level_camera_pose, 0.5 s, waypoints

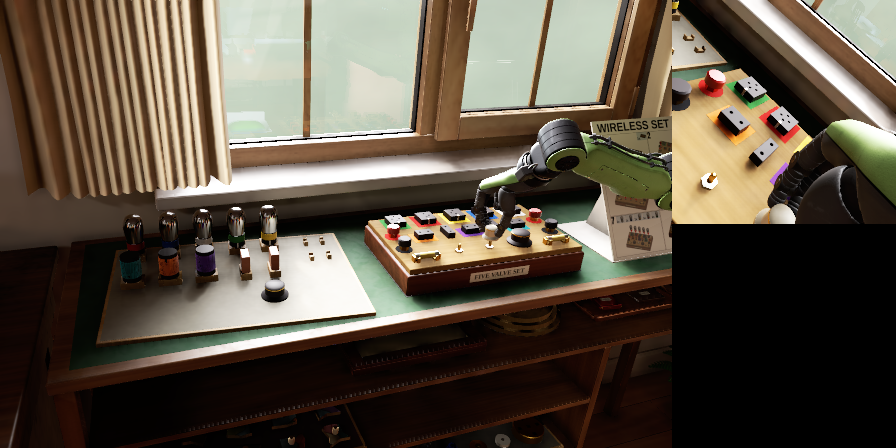R 319 470 1003, 1 100 1, -53 -1 85, 16, tips 14 31 124, 24 62 126, 6 63 125, -10 43 56. Base. Camera 569, 1 43 91, 100 -3 0
R580617501501600501447499585016t500500500i500500500m500500500r500500500 B500500500

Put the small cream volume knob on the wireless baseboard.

R580621501501600501446499584001t504525491i498485495m500489495
